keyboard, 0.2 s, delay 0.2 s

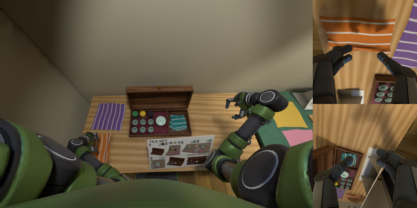R 442 657 326, 0 100 0, 42 0 -91, 50, tips 0 -34 146, 12 33 147, -12 33 147. L -421 896 192, 1 100 0, -1 0 100, 53, tips 0 36 146, 12 -34 147, -12 -35 146. Base. Head 3 60. Camera 1030, 0 87 50, 100 0 0

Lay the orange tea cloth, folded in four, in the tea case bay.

L> d1 f30 s5 q1 x1
